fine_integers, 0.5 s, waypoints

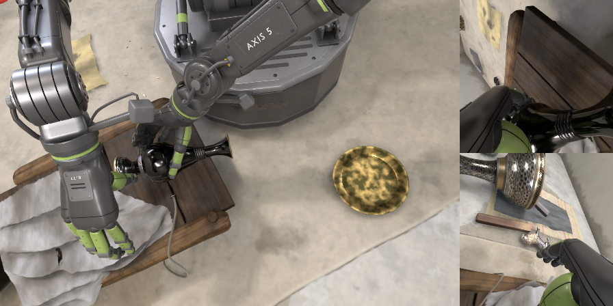R 528 -228 337, 0 0 -100, 100 0 0, 96, tips 15 -12 123, 21 106 124, 4 106 125, -13 107 122, -28 104 102. L 415 -202 262, 74 -39 -55, 66 60 45, 70, tips 18 -10 125, 21 -96 127, 3 -95 125, -13 -92 121, -28 -102 103. Camera 625 -6 800, -38 -11 -92, 3 99 -13
52767,-22835,33721,-22212,-22203,-2,9600,1495,-1202,12307,2112,10564,12424,395,10632,12533,-1254,10667,12163,-2815,10435,10223,41550,-20164,26228,10875,18633,515,7034,1785,-997,12487,2139,-9580,12689,318,-9483,12519,-1277,-9200,12126,-2824,-10196,10322

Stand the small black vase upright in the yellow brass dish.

52748,-22887,33671,-22221,-22210,5,9600,1492,-1200,12307,2112,10562,12425,393,10631,12533,-1256,10666,12164,-2816,10434,10224,41492,-20016,26596,10910,18631,537,5643,1586,-5503,11190,2007,-7332,12868,426,-7325,12321,-1247,-8607,12151,-2821,-10279,10315
